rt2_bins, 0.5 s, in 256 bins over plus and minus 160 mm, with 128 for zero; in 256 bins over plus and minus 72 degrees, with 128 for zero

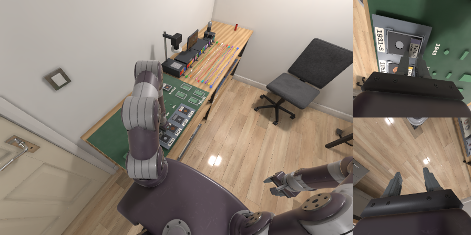R 335 -327 880, 0 0 -100, 46 89 0, 57. L 317 340 850, 0 0 -100, 1 100 0, 21. Base. Head 31 56. Camera 3 37 1653, 47 29 -83, 52 -85 0

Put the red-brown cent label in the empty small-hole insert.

0 128 128 128 128 128 128 101 129 128 121 128 128 128 203 128 128 128 128 128
